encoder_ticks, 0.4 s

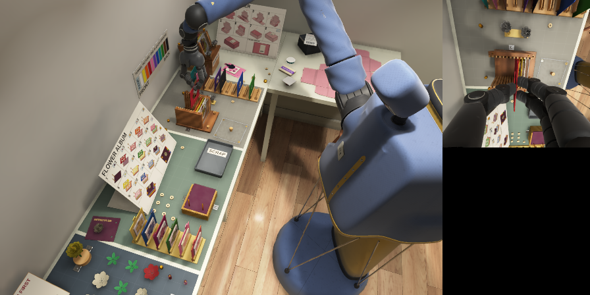R joints -28 136 20 102 -62 40 -29, 710 -492 226, -3 9 -100, -94 33 6, 0, tips 0 -10 176, 15 9 177, -15 9 177. Torso joints 546. Base. Camera 626 655 1204, -2 -62 -78, -100 3 1
1729,3598,2281,3211,1344,2499,1721,0,0,-10,176,15,9,177,-15,9,177,546,0,0,2048

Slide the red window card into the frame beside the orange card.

1727,3591,2282,3220,1350,2486,1729,0,0,5,168,15,-2,172,-15,-4,172,546,0,0,2048
